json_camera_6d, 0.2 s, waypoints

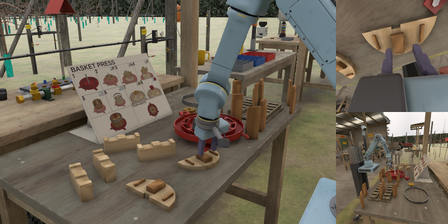R 102 116 900, -9 89 46, 81 -20 55, 41. Base. Camera 1256, -1 -95 -32
{"arm": {"position": [0.102, 0.116, 0.900], "rotation": [-0.581, -0.420, 0.697, 0.808, -0.200, 0.554], "gripper": 0.041}, "base": [0.000, 0.000, 0.000]}

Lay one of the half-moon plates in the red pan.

{"arm": {"position": [0.103, 0.131, 0.907], "rotation": [-0.581, -0.422, 0.696, 0.809, -0.200, 0.553], "gripper": 0.041}, "base": [0.000, 0.000, 0.000]}
